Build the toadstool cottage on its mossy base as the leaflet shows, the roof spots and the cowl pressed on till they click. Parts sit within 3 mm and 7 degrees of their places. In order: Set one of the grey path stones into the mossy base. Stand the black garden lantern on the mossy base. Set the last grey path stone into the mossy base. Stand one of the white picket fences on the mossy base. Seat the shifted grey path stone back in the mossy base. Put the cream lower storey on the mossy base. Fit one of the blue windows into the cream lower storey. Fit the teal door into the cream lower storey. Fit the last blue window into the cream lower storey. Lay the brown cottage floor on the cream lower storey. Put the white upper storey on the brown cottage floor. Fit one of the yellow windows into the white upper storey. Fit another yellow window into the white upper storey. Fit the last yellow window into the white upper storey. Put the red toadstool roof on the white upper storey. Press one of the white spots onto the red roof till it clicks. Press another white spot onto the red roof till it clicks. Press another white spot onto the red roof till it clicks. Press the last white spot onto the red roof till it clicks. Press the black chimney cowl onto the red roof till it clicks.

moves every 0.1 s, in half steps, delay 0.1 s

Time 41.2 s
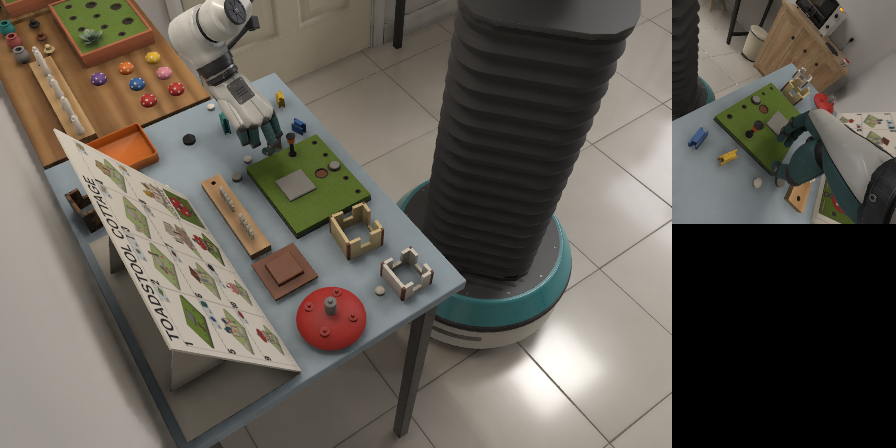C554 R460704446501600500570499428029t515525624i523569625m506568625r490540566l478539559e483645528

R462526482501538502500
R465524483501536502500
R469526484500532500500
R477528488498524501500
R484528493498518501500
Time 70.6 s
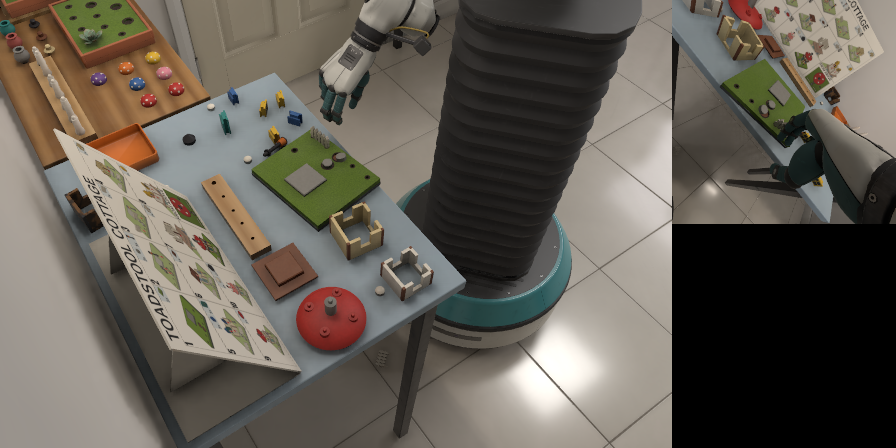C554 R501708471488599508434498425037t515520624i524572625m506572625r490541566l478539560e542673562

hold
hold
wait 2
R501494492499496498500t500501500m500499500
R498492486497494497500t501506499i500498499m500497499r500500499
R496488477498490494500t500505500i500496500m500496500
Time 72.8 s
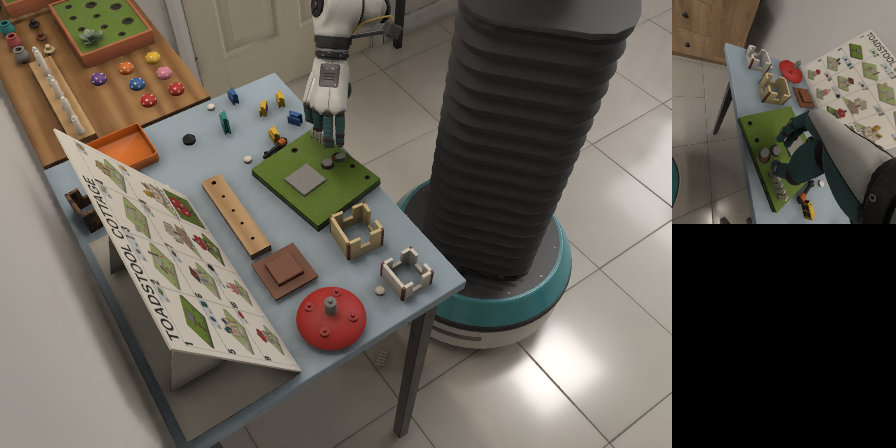C554 R497702450500600500484500401029t515525624i524569626m506569625r490540566l479539559e494647554

R507518489500462500500
R507522489502466499500
R505526491500474500500
R505528493500480500500
R505520496
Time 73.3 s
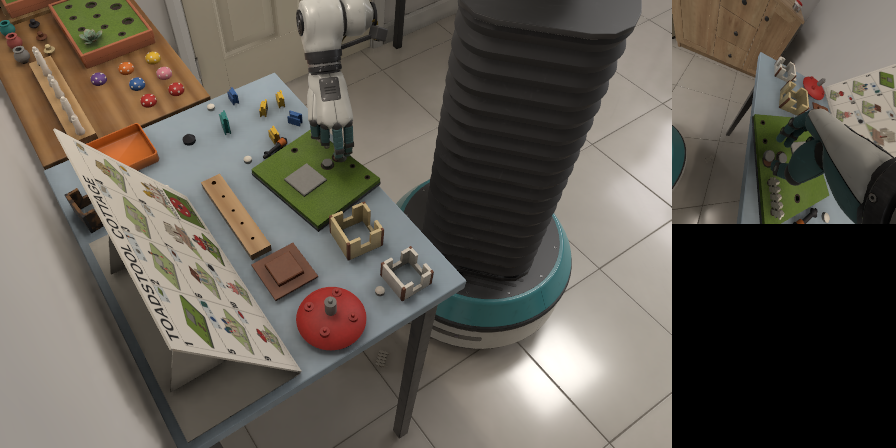C554 R498707448500600500517500401029t515525624i524569626m506569625r490540566l479539559e495650551

R503508497500496500500
hold
hold
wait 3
R502498496
hold
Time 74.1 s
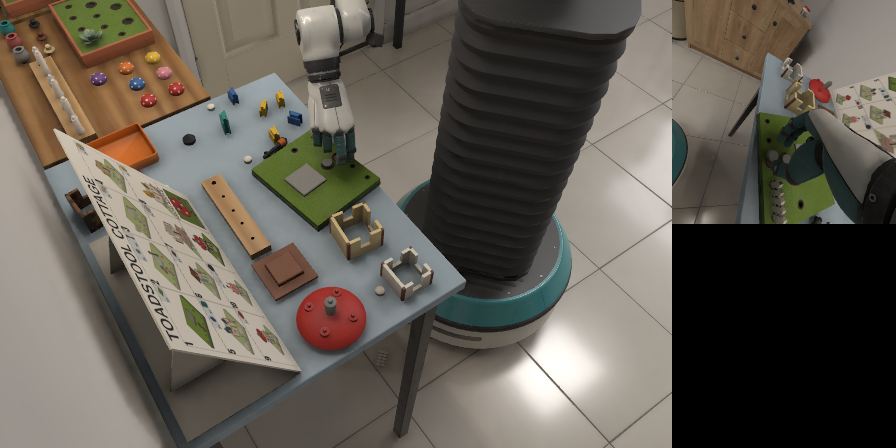C554 R499710447500600500521500402029t515525624i524569626m506569625r490540566l479539559e497654550

R502498496
hold
hold
R503510500
R504520502
R504526502
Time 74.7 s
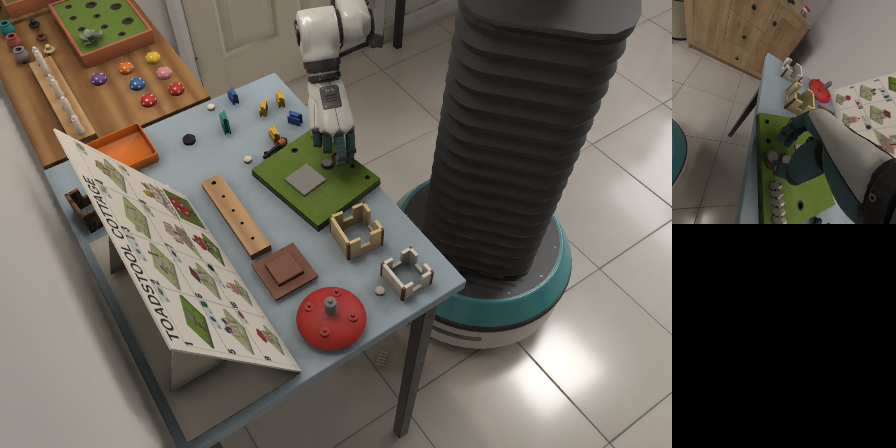C554 R499711447500600500521500402029t515525624i524569626m506569625r490540566l479539559e498656550

R503520500
R502512499
hold
hold
hold
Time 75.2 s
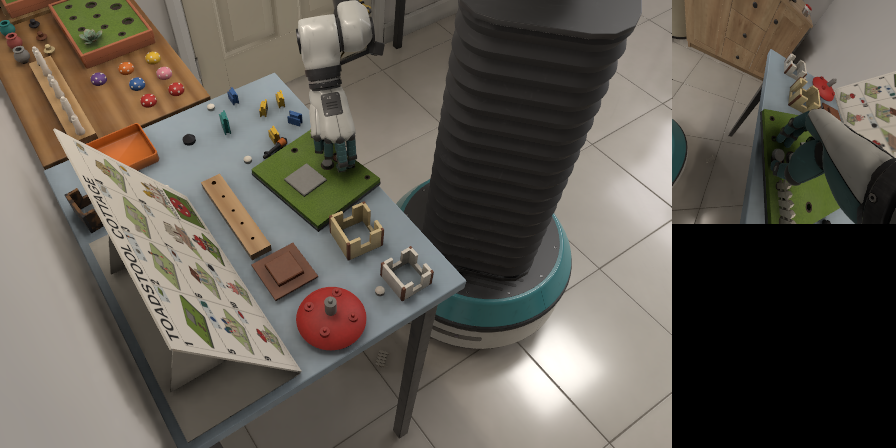C554 R499715447500600500522500402029t515525624i524568626m506569625r490540566l479539559e503660549

Ri500500499
hold
Rt500502500i500499500m500498500
R501500502t500505500i500497500m500495500
R501500504502500499500i500496500m500495500
Rt500505500i500496500m500495500
Rt500505500i500496500m500495500
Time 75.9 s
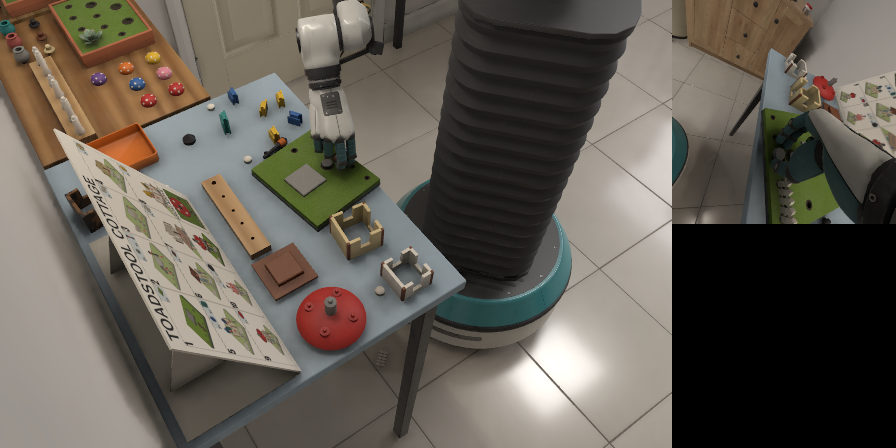C554 R499715448500600500522500402021t515528625i524565625m506564625r490540566l479539559e502659550

Rt500505500i500496500m500495500
Rt500506500i500496500m500495500
R502500499t500502499i500496500m500500499
Rt500501499i500496500m500500499
Ri500495500
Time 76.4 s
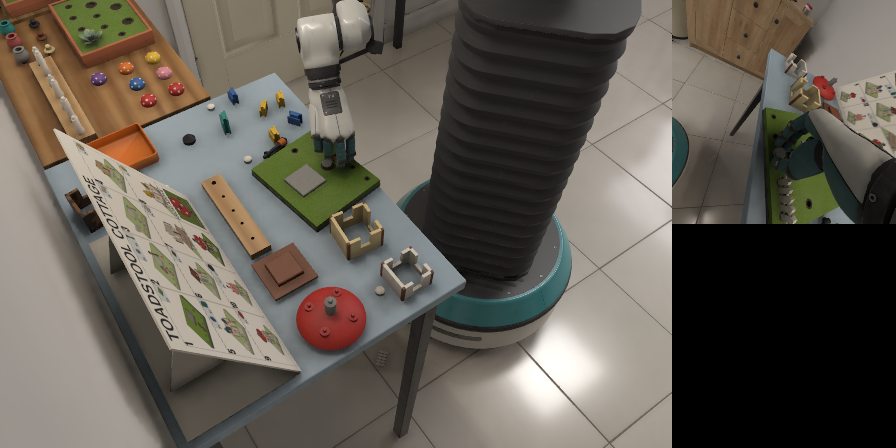C554 R499715448500600500522500402014t515531625i524559625m506561626r490540566l479539559e501659550

Rt500506499i500500499m500497500
Rt501511498i499499499m500495499r500500498l500500498
Rt501515496i499497498m500494498r500500497
Ri499495498r500500497l501500497
Rm500493497r500500497
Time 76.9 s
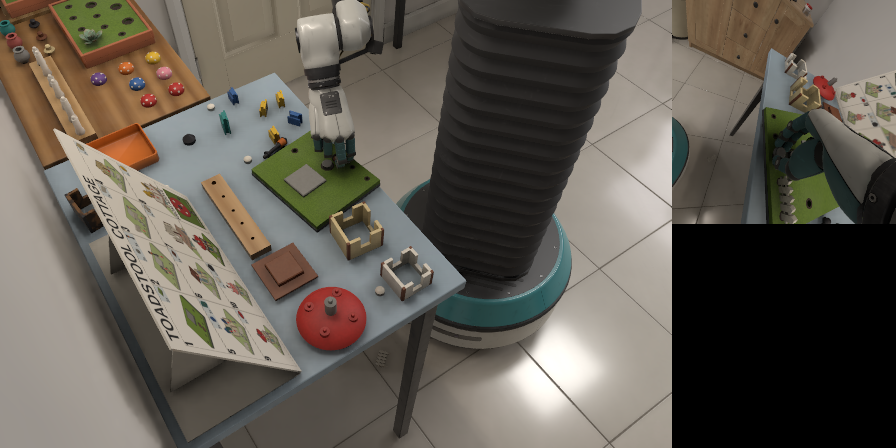C554 R499715448500600500522500402011t515533624i524559625m506560626r490540564l479539558e501659550

Rr500500497l501501498
Rr500500497l501501498
hold
R502496499r500500497l500500498
R502492499
R500486497r500501497l500500498
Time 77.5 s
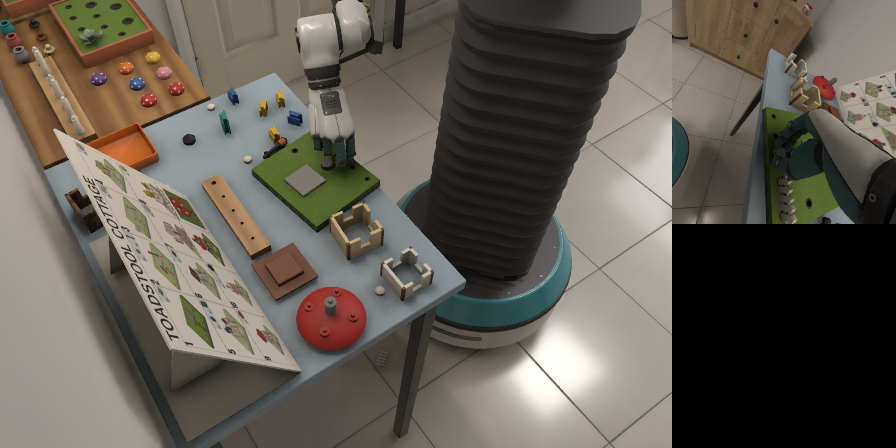C554 R499714448500600500522500402010t515534624i524558625m507560625r490540559l479540554e501659550

R495486504498500501500t500506499i500498500m500497499l500501498
R491486508t501504499i500499500l500501499
Rt500504499i500498500m499496498r499502499
Rm499495498
Rt500505498l500501499
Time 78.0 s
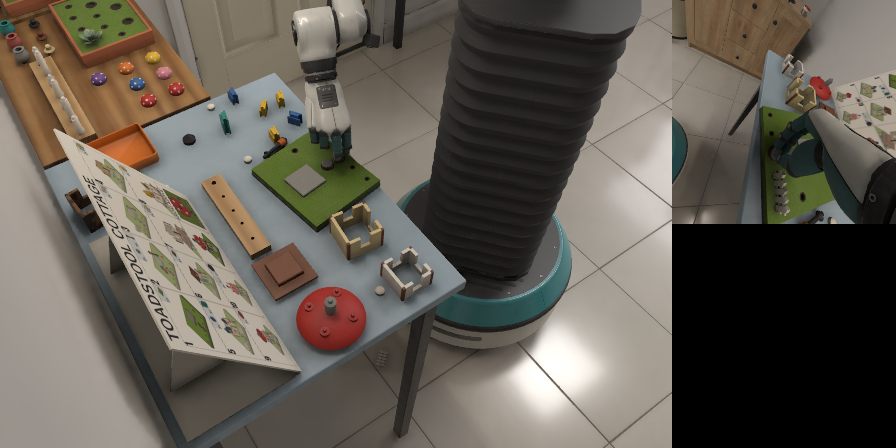C554 R497712449500600500522500402000t516541622i523555624m506557625r490542556l479541552e496651551

hold
Rm500496498
hold
hold
R500498500
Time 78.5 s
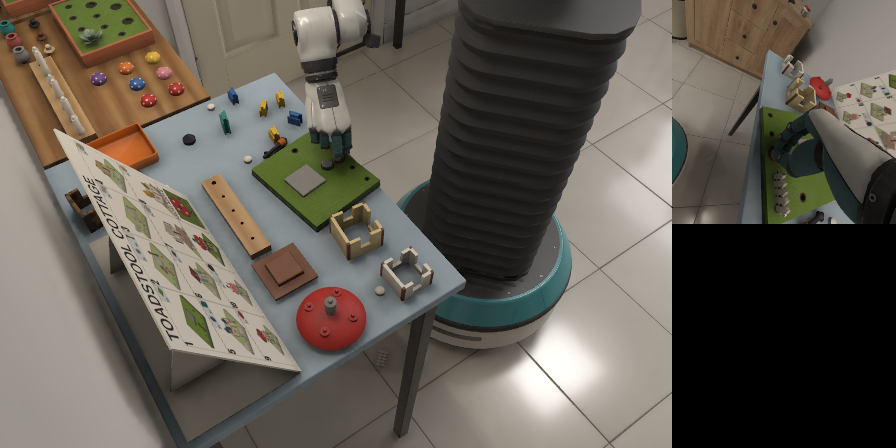C554 R497712449500600500522500402000t516543622i523554624m506557625r490543556l478542551e496651551

hold
hold
hold
R506498501502500499500
R508498501
R508502501
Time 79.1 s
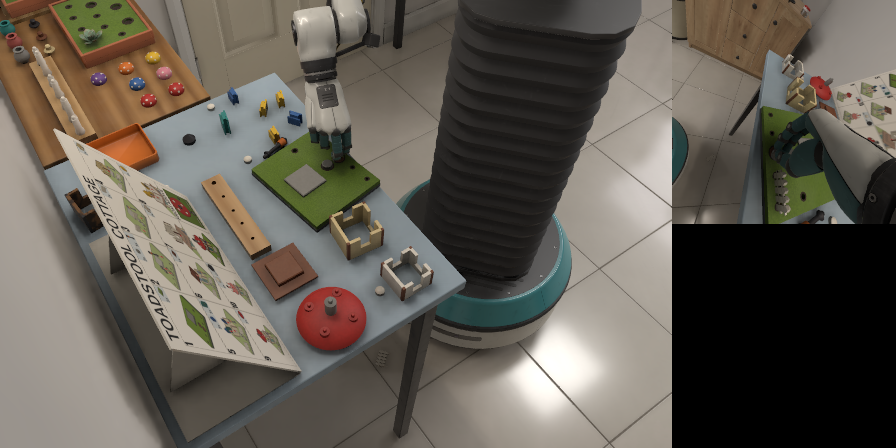C554 R497712450500600500522500402000t516543622i523554624m506557625r490543556l478542551e495650551

hold
R503502497
hold
hold
hold
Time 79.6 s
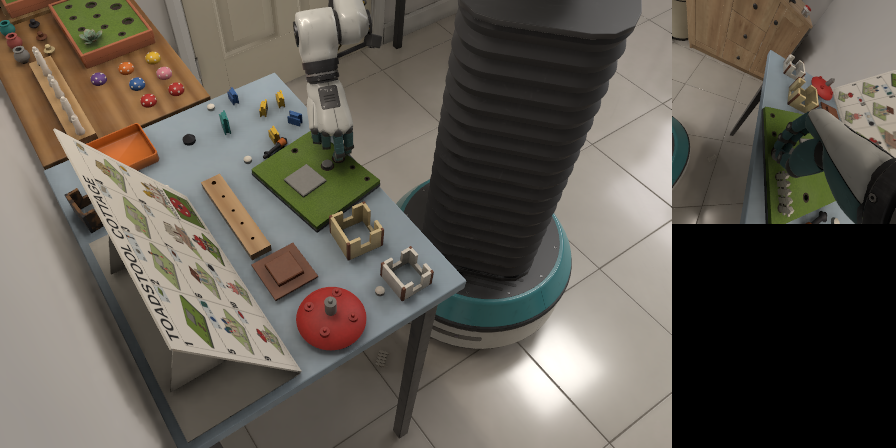C554 R498713450501600500522500402000t516543622i523554624m506557625r490543556l478542551e496652552

Rt500502500i499500500m500497499l500500501
Rt499494502i500506501m500503500r500499504
Rt499485502i501512501m500509500l501498504
Rt499483502i501513501m500511500r500498508l501497507
hold
R502498499r500499504
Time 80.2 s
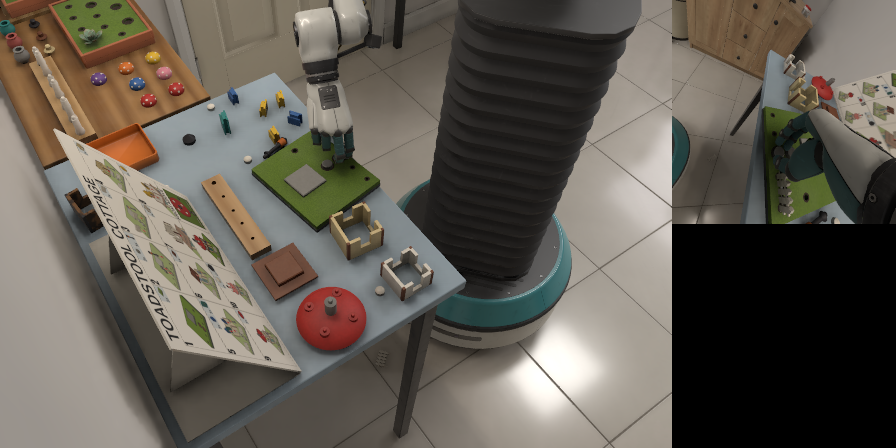C554 R498713450501600500522500402019t515531624i524565625m506565625r490541561l479540555e497652552

Rr500500502l500500502
Rt500499500
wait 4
R502496499501500502500
R502490499
R503484497
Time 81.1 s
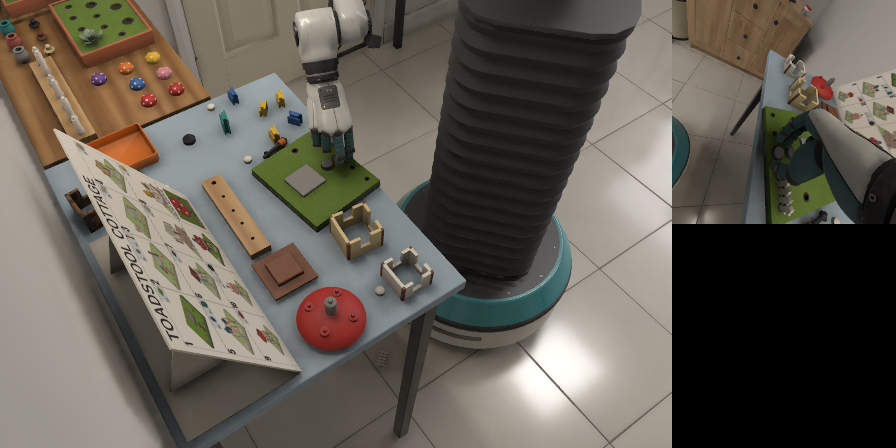C554 R498713450500600500522500402028t515525624i524569625m506569625r490541566l478539560e496652552

R503480497
R503482497
R502488499
hold
hold
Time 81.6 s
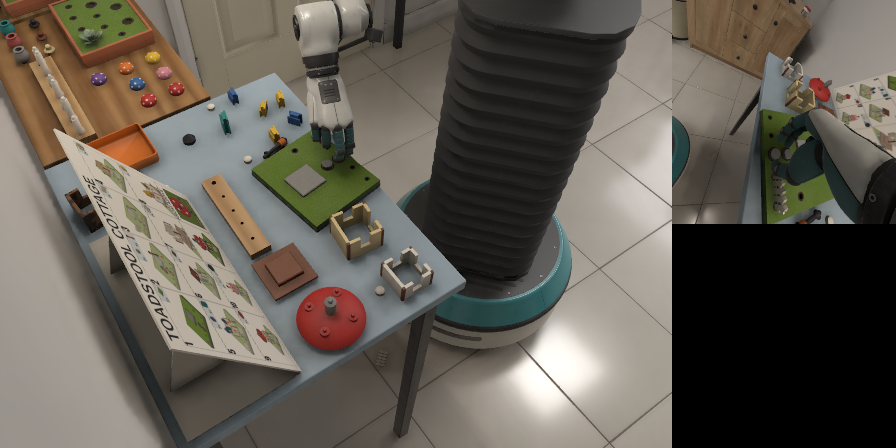C554 R498709450500600501522501402028t515525624i524569625m506569625r490541566l478539560e493647551

hold
R502486499498500501500
R500474497498502501500
R492468484498510501500
R480472470500522500500
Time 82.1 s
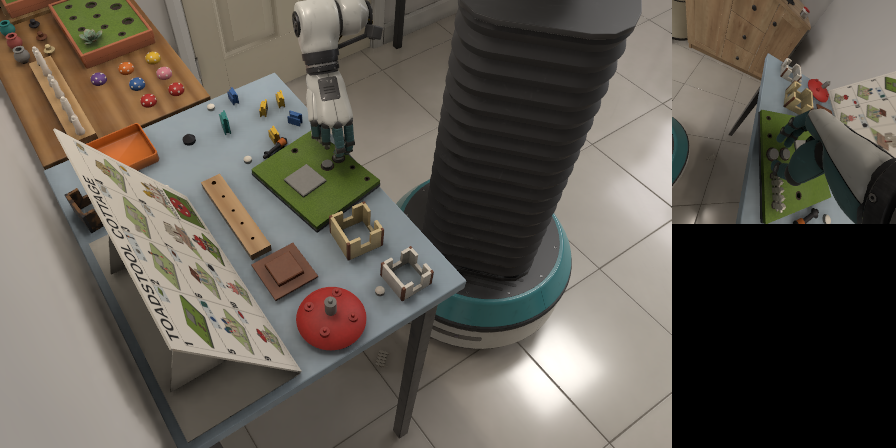C554 R498707450499600500521500402028t515525624i524569625m506569625r490541566l478539560e489642551

R467482454500532500500
R462494448500538500500
R463504450500540500500
R464504457500542500500
R467502470501542502500
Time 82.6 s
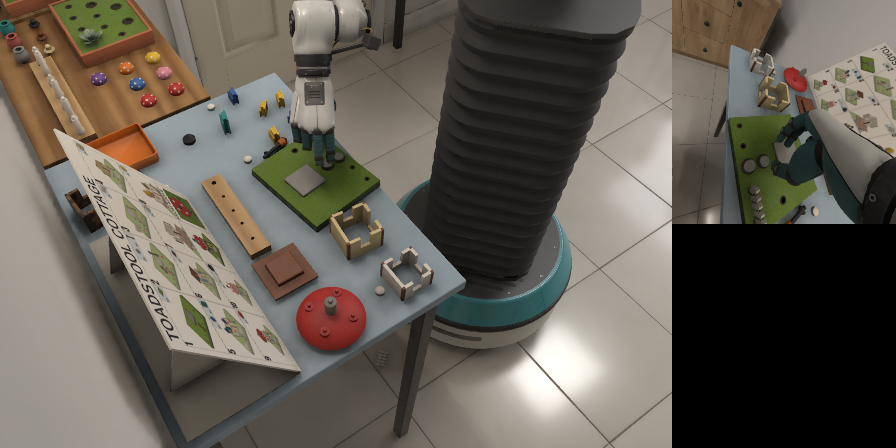C554 R491704442500600500499500400028t515525624i524569625m506569625r490541566l478539560e499659544

R469500482501542502500
R474500493500542503500
R476498502498542501500
R478496508500542500500
R478496508500542500500
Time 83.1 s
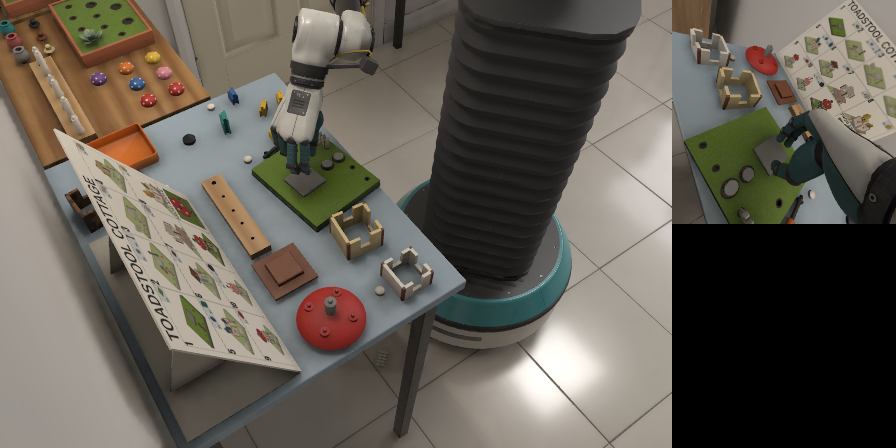C554 R483705436500600500462500408028t515525624i524569625m506569625r490541566l478539560e509671537

R478496508501542502500
R478496508501542502500
R477496506501542502500
R478496508500542500500
R480496507500540500500
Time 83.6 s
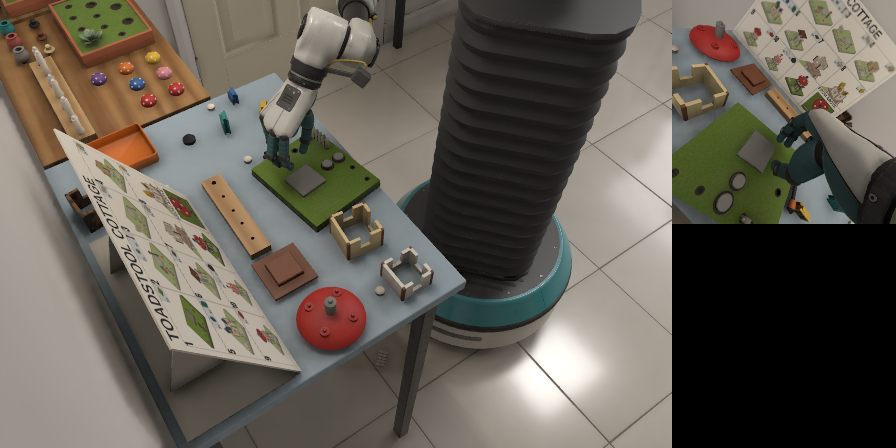C554 R477704438500600500435500424028t515525624i524569625m506569625r490541566l478539560e514675533

R482496507501536502500
R485496504501530502500
R488496505501524502500
R494496502500514500500
hold
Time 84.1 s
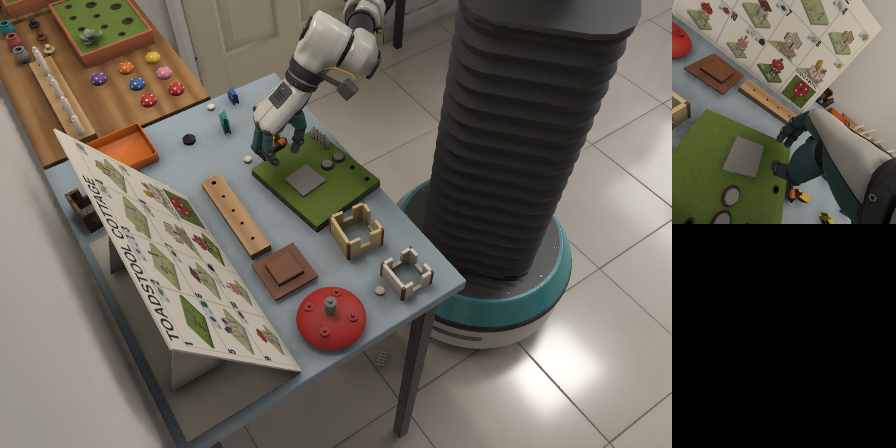C554 R472704440500600500415500447028t515525624i524569625m506569625r490541566l478539560e517678527

hold
hold
R502498499 B497498502
B493494507
B487489512
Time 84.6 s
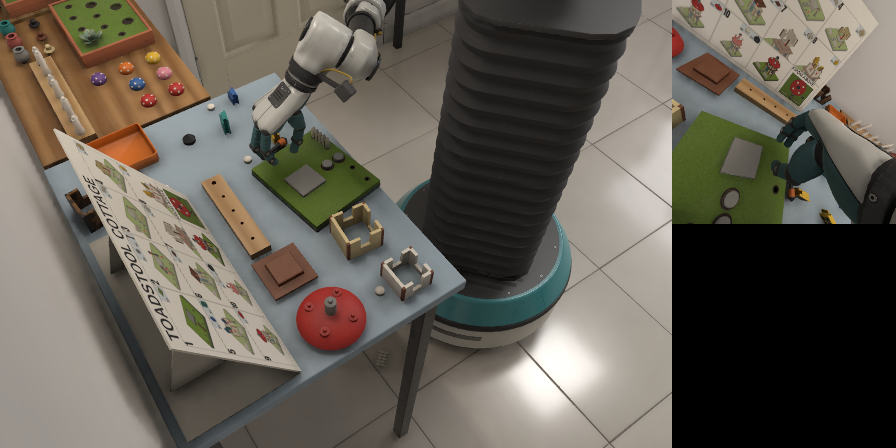C554 R472704440500600500413500451028t515525624i524569625m506569625r490541566l478539560e517678527

B482485517
B477481521
B473477525
B470474529
B468472531
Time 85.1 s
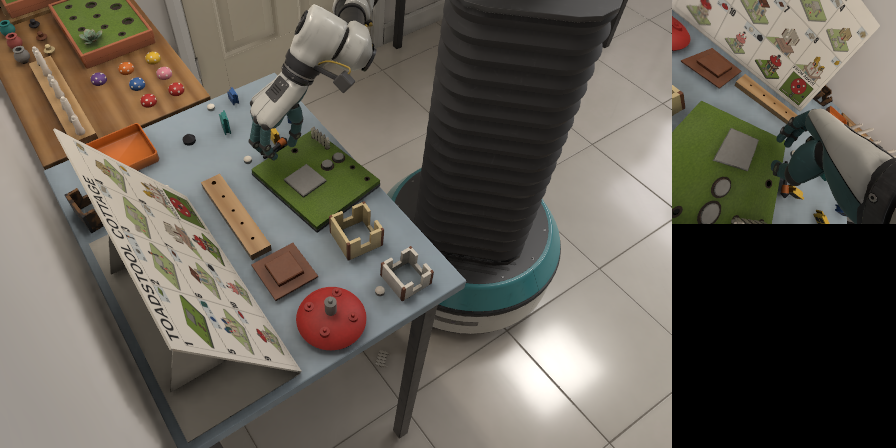C554 R471704445500600500417500444028t515525624i524569625m506569625r490541566l478539560e511678534

B465470534
B464469535
B464469535
B464469534
B464470533
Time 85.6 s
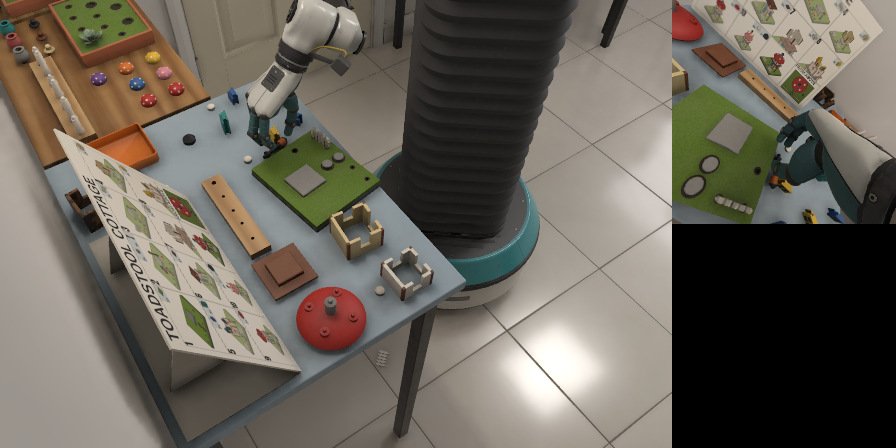C554 R469704452500600500424500435028t515525624i524569625m506569625r490541566l478539560e498678544

B466471532
B469473530
B473476526
B476480523
B481484518
